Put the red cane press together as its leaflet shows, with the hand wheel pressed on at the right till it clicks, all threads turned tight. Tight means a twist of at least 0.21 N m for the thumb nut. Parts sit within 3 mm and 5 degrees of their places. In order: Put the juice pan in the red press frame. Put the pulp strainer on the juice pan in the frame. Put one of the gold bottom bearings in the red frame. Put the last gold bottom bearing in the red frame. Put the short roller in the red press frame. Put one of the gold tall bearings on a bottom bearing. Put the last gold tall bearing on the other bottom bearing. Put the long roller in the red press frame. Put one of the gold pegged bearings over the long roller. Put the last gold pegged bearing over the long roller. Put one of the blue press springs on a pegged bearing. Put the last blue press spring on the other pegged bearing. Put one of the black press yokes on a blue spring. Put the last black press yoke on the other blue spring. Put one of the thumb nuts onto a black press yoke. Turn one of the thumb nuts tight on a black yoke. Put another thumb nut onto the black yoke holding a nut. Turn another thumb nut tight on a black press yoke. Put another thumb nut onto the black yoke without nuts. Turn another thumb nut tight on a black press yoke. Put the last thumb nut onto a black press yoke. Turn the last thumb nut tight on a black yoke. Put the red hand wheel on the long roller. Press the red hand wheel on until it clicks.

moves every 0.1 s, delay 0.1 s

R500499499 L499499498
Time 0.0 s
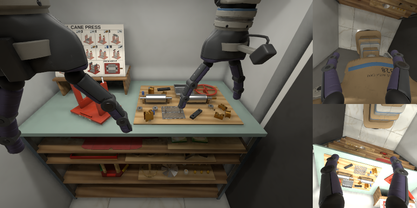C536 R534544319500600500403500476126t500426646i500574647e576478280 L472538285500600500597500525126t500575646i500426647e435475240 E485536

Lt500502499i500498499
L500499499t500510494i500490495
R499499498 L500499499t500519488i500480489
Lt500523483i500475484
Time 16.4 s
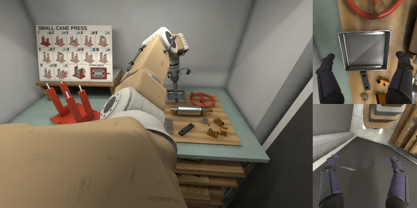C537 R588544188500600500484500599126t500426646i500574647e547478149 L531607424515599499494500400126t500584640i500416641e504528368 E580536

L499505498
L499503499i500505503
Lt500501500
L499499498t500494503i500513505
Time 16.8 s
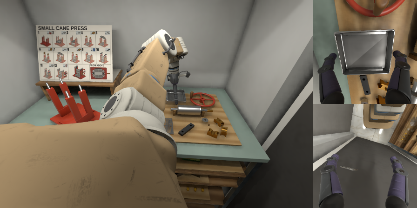C537 R588544188500600500484500599126t500426646i500574647e547478149 L531611424515599499494500400126t500578644i500421643e504530368 E580536

Lt500500499i500505502
Lt500492503i500514505
Lt500497501i500501500
hold
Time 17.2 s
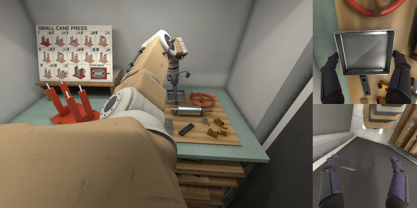C537 R588544188500600500484500599126t500426646i500574647e547478149 L531611424515599499494500400126t500575645i500428647e503530368 E580536

Lt500496502i500510503
Lt500487504i500526505
Lt500477506i500541505
hold
L499498498t500474506i500540503
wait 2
Lt500475506
L499497498
L499494498
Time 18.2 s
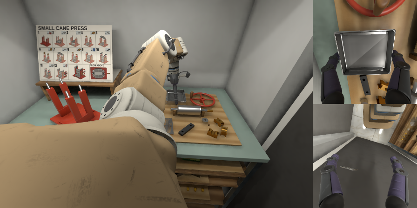C537 R588544188500600500484500599126t500426646i500574647e547478149 L531611424515599499494500400125t500573646i500431647e504530368 E580536

L499489499
L499480499
L498471498
L495460495
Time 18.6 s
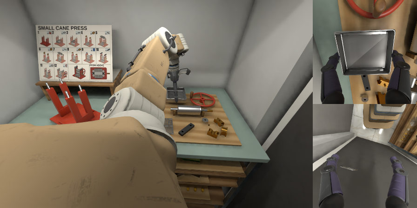C537 R588544188500600500484500599126t500426646i500574647e547478148 L531605424515599499494500400125t500573646i500432647e504528367 E580536

L489453494500501500500
L475459490500502500500
L461470485500504500500
L454478482500505501500e459480496
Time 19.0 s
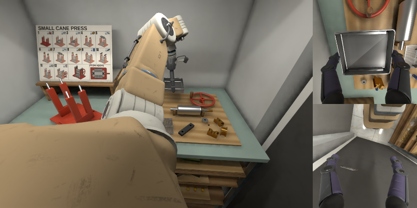C537 R588544188500600500484500599126t500426646i500574647e546478149 L525590423516599499492501400125t500573646i500432647e501519366 E580536

L452481481500505501500e457479493
L451481480500505501500e457477488
L452482480499505501500e464477483
L451482481499505501500e470476480
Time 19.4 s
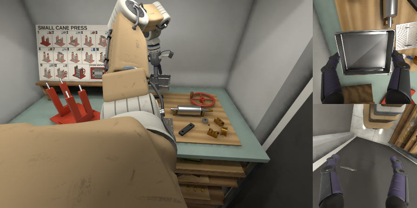C537 R588544188500600500484500599126t500426646i500574647e547478149 L503580415516599499484501401125t500573646i500432647e481510362 E580536

L452482482500505502500e476478480
L451481481500505501500e479482481
L452481482499505501500e484487482
L453481483500505501500e488487485
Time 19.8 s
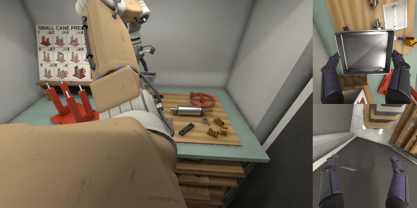C536 R588544188500600500484500599126t500426646i500574647e547478149 L482573408515599498476501403125t500573646i500432647e468500353 E580536

L453481483500505501500e491488485
L453482482500504501500
L453482482500505501500
L453483483500505501500
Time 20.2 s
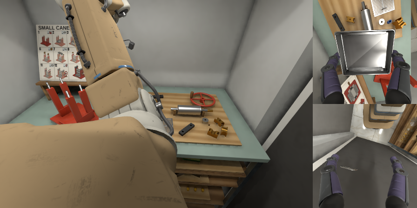C536 R589544188500600500484500599126t500426646i500574647e547478149 L462566401515599497470502405125t500573646i500432647e462495346 E580536

L452484484500505501500t500475506i500541503
L451486483500505501500
L451488482500505501500
L451490483500505501500
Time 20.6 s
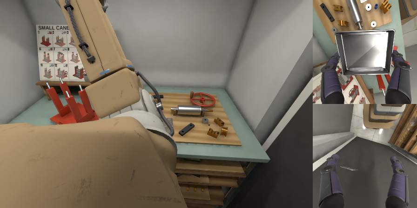C536 R589544188500600500484500599126t500426646i500574647e547478149 L443561395514599496463502407125t500573646i500432647e461493343 E580536

L450492482500505501500
L451494482500504501500
L451495482500504501500
L456496485500504501500
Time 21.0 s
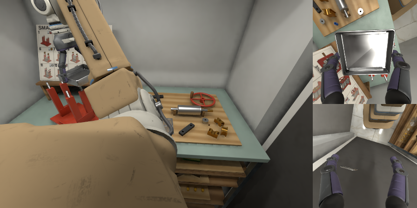C536 R589544188500600500484500599126t500426646i500574647e547478149 L420557387514599496456502410125t500573646i500432647e456496343 E580536

L461498487500504501500
L469499489500503501500
L478499491500502501500
L488498495
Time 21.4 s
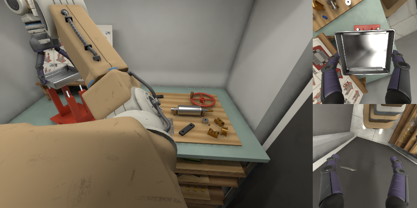C536 R589544188500600500484500599126t500426646i500574647e548478149 L405557382513599495451502413125t500573646i500432647e449504344 E580536

hold
hold
hold
hold
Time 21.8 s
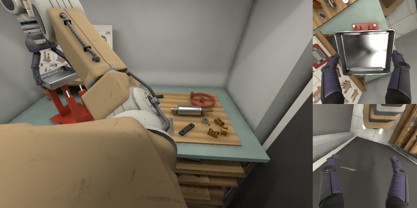C536 R589544188500600500484500599126t500426646i500574647e547478149 L403557381513599495451502413125t500573646i500432647e447506344 E580536

hold
L501499499
hold
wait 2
L500502498499501500500
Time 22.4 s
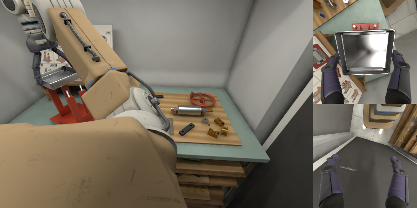C536 R589544188500600500484500599126t500426646i500574647e547478149 L403557381512599495451502413125t500573646i500432647e447506344 E580536

L500506498
L500512499499501500500
L500517499t500476506
L500522499
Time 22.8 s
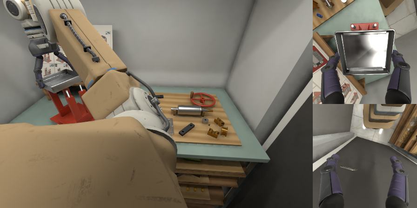C536 R589544188500600500484500599126t500426646i500574647e547478149 L403562381512599493449500414125t500573646i500432647e447506344 E580536

L500526498
L500528498
L499527499
L500528499
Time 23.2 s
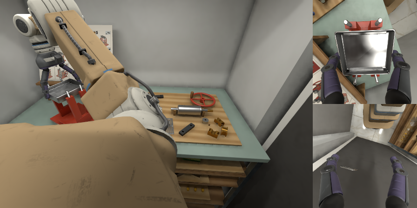C536 R589544188500600500484500599126t500426646i500574647e547478149 L403574381513599493449500414125t500574646i500432647e445508344 E580536

L500528499
L500527499
L500527499
L500528499
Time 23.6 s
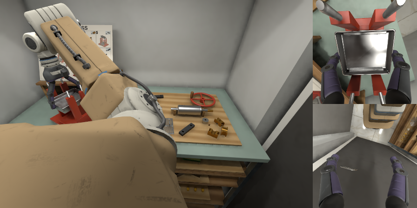C536 R589544188500600500484500599126t500426646i500574647e547478149 L403587381513599493449500414125t500574646i500432647e442511343 E580536

L499527499
L500524499
L500519499
L500512499
